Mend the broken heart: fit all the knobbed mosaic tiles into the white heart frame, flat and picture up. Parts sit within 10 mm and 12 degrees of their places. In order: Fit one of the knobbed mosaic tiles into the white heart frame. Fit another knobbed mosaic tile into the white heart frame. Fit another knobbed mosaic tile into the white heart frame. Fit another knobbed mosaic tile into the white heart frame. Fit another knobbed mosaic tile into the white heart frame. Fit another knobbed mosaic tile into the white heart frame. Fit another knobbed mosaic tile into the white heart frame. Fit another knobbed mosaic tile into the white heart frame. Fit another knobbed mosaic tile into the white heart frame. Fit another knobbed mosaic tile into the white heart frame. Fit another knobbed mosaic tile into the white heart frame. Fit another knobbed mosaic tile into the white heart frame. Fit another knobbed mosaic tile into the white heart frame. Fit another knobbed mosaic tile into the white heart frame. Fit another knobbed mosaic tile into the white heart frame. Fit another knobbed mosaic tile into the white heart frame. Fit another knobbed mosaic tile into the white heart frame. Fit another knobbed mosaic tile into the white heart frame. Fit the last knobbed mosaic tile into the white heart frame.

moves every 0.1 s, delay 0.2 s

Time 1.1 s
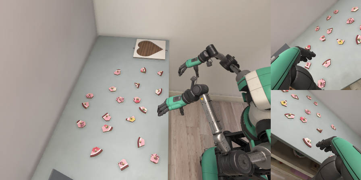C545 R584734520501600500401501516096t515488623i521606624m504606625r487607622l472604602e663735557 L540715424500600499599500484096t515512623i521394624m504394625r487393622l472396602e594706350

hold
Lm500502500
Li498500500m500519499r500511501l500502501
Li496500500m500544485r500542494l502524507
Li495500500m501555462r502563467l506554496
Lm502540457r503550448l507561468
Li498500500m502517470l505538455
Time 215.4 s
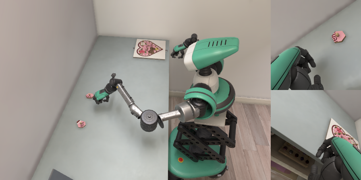C545 R582767612500600500401500513010t518529607i518565608m506543574r490540566l479539559e654781585 L432771486499600499600501500011t517471606i517435608m506457574r490459566l478461559e513731419

L461500452500506500500
L465501456500506500500e497496507
L470502463500505500500
L477504472500504501500
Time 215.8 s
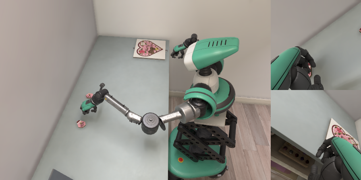C545 R582767612500600500401500513010t518529607i518565608m506543574r490540566l479539559e654781585 L415771465500600500600500490011t517471606i517435608m506457574r490459566l478461559e513731419

L484508481
L491508489499501500500
L495507495499501500500
hold
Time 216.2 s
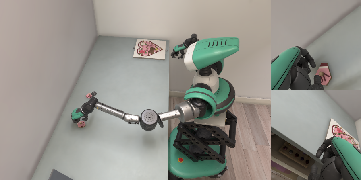C545 R581767612500600500401500513010t518529607i518565608m506543574r490540566l479539559e654781585 L406773453500600500599500485011t517471606i517435608m506457574r490459566l478461559e511731425

L500501500
hold
hold
L502505502
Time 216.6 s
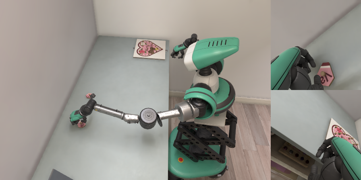C545 R582767612500600500401500513010t518529607i518565608m506543574r490540566l479539559e654781585 L405775452500600500599500484011t517471606i517435608m506457574r490459566l478461559e511731426

L503511504
L502513503
L501513501
L500510500
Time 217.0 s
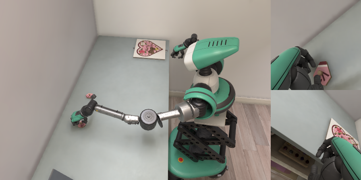C545 R582767612500600500401500513010t518529607i518565608m506543574r490540566l479539559e654781585 L406778453500600500599500484011t517471606i517435608m506457574r490459566l478461559e511732425

L500506500
L500503501
hold
hold
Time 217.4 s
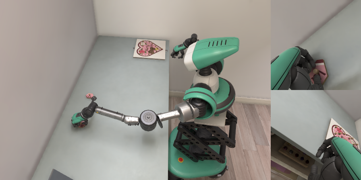C545 R581767612500600500401500513010t518529607i518565608m506543574r490540566l479539559e654781585 L406782454500600500599500484011t517471606i517435608m506457574r490459566l478461559e511734425

hold
hold
hold
L500499499
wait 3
L501500500t501495500i501505500
L501500500499500500500
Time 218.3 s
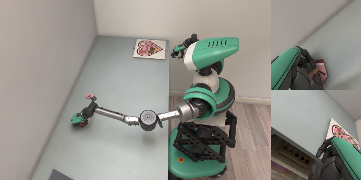C545 R582767612500600500401500513010t518529607i518565608m506543574r490540566l479539559e654781585 L406782453500600500599500484011t517471606i517435608m506457574r490459566l478461559e511734425

L501500500500500500500t500496500i500505500
Li500505500
Lt500499500i501505500
Lt500498500i501505500
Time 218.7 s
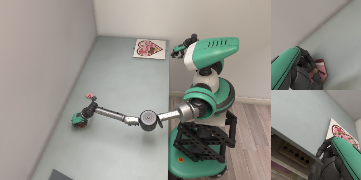C545 R582767612500600500401500513010t518529607i518565608m506543574r490540566l479539559e654781585 L406782453500600500599500484003t518466607i518441608m506457574r490459566l478461559e511734425

Lt500501499i500501499l501500500
L500499500t500499498i500502498m500500497r500500497l501500498
L500495500
L500488500t501496499i501503499m500500497r500500497l501500497
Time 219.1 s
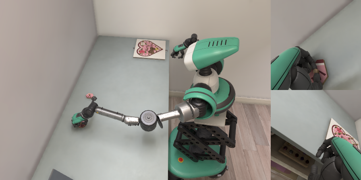C545 R582767612500600500401500513010t518529607i518565608m506543574r490540566l479539559e654781585 L406782453500600500599500484002t517467606i518443608m506457573r490459565l479461559e511734425

L502481500500502500500m500500497r500500497
L505477500500506500500m500500497l500499498
L511480500500514500500t500497499i500504498m500500497r500500497l500499498
L518486500500523500500m500499498r500499498
